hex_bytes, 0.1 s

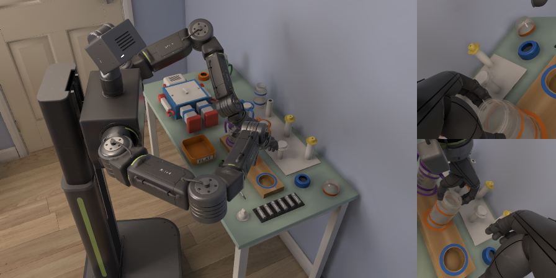R 183 945 964, 0 100 0, 57 0 82, 80, tips 13 -7 104, 18 85 105, 3 85 105, -11 86 102, -24 84 88. L 171 1020 1116, 0 100 0, -97 0 -23, 39, tips 13 -13 104, 20 -65 105, 5 -64 105, -9 -35 47, -18 -35 43. Base. Camera 1147, 0 67 74, 100 0 0

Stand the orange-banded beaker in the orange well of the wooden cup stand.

80080080080080080000F800800800800800800800800800800800800800800800800800800800800800B2B800800800800800800800800800800800800800800800800800800
